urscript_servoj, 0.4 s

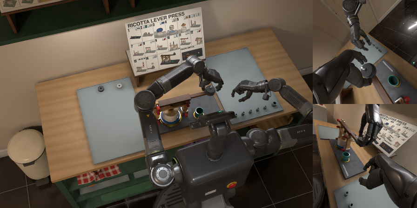R joints 88 103 -84 121 130 -48 -32, 352 -327 152, 1 37 -93, 76 60 25, 15, tips 15 26 124, 15 69 125, 7 43 74, -10 41 66, -22 39 60. L joints 109 -3 -88 71 121 -65 -32, 417 -194 215, -1 3 -100, 23 97 2, 55, tips 15 -12 124, 24 -82 125, 7 -82 125, -10 -40 63, -22 -40 58. Torso joints 230. Base. Camera -410 425 1708, 48 -19 -86, -35 -94 1
servoj([1.5399, 1.7963, -1.4638, 2.1180, 2.2773, -0.8322, -0.5648]) # right
rq_move(215) # right
set_thumb([0.015, 0.026, 0.124]) # right
set_index([0.015, 0.069, 0.125]) # right
set_middle([0.007, 0.043, 0.074]) # right
set_ring([-0.010, 0.041, 0.066]) # right
set_little([-0.022, 0.039, 0.060]) # right
servoj([1.9023, -0.0515, -1.5402, 1.2319, 2.1106, -1.1269, -0.5597]) # left
rq_move(109) # left
set_thumb([0.015, -0.012, 0.124]) # left
set_index([0.024, -0.082, 0.125]) # left
set_middle([0.007, -0.082, 0.125]) # left
set_ring([-0.010, -0.040, 0.063]) # left
set_little([-0.022, -0.040, 0.058]) # left
set_torso([0.230])
set_base([0.000, 0.000, 0.0000])

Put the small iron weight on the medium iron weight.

set_thumb([0.016, 0.026, 0.124]) # right
set_index([0.015, 0.068, 0.125]) # right
set_little([-0.021, 0.039, 0.059]) # right
servoj([1.9234, -0.0545, -1.5174, 1.2117, 2.1228, -1.1589, -0.5594]) # left
rq_move(108) # left
set_index([0.024, -0.081, 0.125]) # left
set_middle([0.007, -0.081, 0.125]) # left
set_ring([-0.010, -0.040, 0.066]) # left
